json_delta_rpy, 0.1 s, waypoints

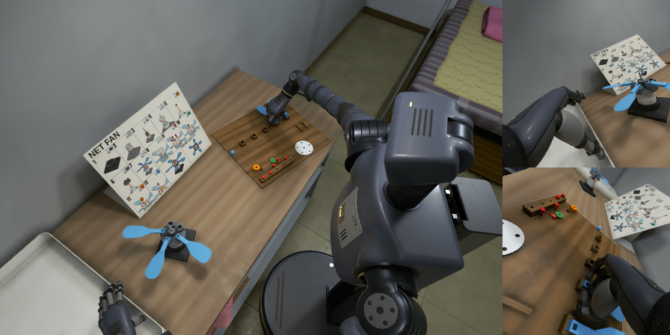R 303 -649 22, 2 2 -100, 70 71 3, 12, tips 17 28 107, 17 66 108, 7 44 74, -10 40 66, -21 39 60. L 668 213 151, 16 -54 -82, -67 55 -50, 96, tips 15 12 123, 21 -106 124, 4 -106 125, -12 -107 122, -28 -104 102. Base. Camera 358 361 1088, 2 -57 -82, -99 -11 5

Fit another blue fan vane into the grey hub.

{"right": {"rotation": {"roll": 0.0, "pitch": 0.0, "yaw": 0.3}, "grip": 0.11, "thumb": {"thumb_x": 0.0, "thumb_y": 2.5, "thumb_z": 0.0}, "index": {"index_x": 0.0, "index_y": -2.6, "index_z": 0.0}, "middle": {"middle_x": 0.0, "middle_y": 0.0, "middle_z": 0.1}, "ring": {"ring_x": -0.1, "ring_y": -0.1, "ring_z": 0.0}, "little": {"little_x": -0.3, "little_y": 0.1, "little_z": -0.7}}, "left": {"position": {"x": 0.7, "y": 0.0, "z": 0.5}, "rotation": {"roll": 0.6, "pitch": 0.3, "yaw": 0.7}}}
